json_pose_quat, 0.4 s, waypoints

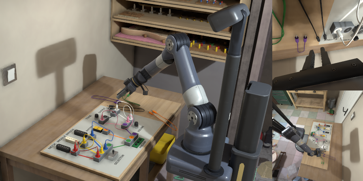R 602 -199 93, 66 26 -71, -36 93 0, 20. Base. Camera -272 1505 1035, 37 -82 -43, -90 -43 5
{"arm": {"position": [0.602, -0.199, 0.093], "rotation": [0.374, -0.169, 0.909, 0.071], "gripper": 0.020}, "base": [0.000, 0.000, 0.000]}

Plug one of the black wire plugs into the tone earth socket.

{"arm": {"position": [0.601, -0.199, 0.058], "rotation": [0.377, -0.170, 0.908, 0.069]}}
